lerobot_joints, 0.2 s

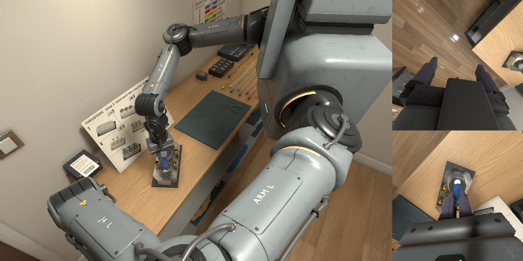R joints 79 10 -108 88 -69 -10 -134, 428 -15 169, 0 1 -100, 85 53 1, 13. L joints 106 54 -128 98 -65 6 132, 481 374 269, 0 0 -100, 0 -100 0, 94. Torso joints 767. Base. Camera 249 529 951, 5 -67 -74, -100 -7 0
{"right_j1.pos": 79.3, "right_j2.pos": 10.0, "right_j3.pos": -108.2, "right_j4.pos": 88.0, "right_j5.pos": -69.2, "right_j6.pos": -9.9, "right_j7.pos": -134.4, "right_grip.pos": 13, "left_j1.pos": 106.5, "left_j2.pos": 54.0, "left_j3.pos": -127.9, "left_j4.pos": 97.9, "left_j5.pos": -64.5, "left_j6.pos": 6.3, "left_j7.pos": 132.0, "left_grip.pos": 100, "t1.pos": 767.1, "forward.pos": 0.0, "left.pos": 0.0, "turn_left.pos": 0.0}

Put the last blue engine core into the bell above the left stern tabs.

{"right_j1.pos": 78.6, "right_j2.pos": 9.8, "right_j3.pos": -108.7, "right_j4.pos": 86.8, "right_j5.pos": -68.5, "right_j6.pos": -9.8, "right_j7.pos": -135.3, "right_grip.pos": 0, "left_j1.pos": 106.5, "left_j2.pos": 54.0, "left_j3.pos": -128.0, "left_j4.pos": 97.9, "left_j5.pos": -64.5, "left_j6.pos": 6.3, "left_j7.pos": 132.0, "left_grip.pos": 100, "t1.pos": 767.0, "forward.pos": -0.1, "left.pos": 0.0, "turn_left.pos": 0.0}
